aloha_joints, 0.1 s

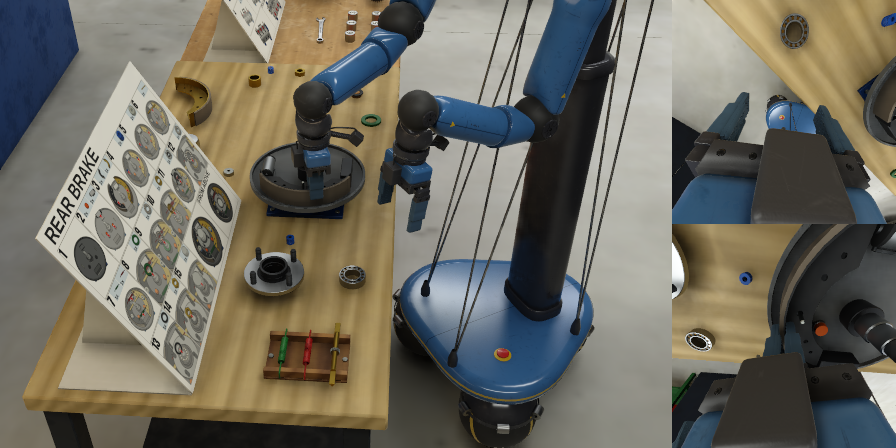R joints -28 41 49 0 -90 41, 596 61 950, 0 0 -100, -22 -98 0, 8. L joints 5 9 109 0 -110 0, 501 252 997, 14 1 -99, 8 -100 0, 94. Torso joints 791. Base. Camera 1182 1396 2038, -33 -70 -63, -90 44 -1
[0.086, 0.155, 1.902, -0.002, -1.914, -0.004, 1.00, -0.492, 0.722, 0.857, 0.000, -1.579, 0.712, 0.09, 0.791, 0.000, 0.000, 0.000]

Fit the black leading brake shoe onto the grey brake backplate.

[0.086, 0.155, 1.901, -0.002, -1.914, -0.004, 1.00, -0.492, 0.725, 0.854, 0.000, -1.579, 0.711, 0.25, 0.791, 0.000, 0.000, 0.000]
